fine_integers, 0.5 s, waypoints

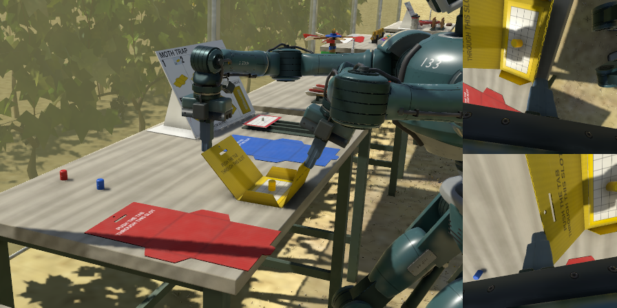R 565 -137 103, 0 -1 -100, -88 48 0, 0. L 339 -17 101, 31 -17 -93, -82 44 -36, 0. Base. Camera 642 1180 503, -10 -95 -30, -100 10 2
56539,-13726,10342,16025,-26927,80,0,33885,-1692,10081,-15023,25062,-4693,0,0,0,0

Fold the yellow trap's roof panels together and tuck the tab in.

56134,-13390,10737,15849,-26611,-872,0,38419,-3980,8949,-14032,23423,-7564,1,-23,18,6
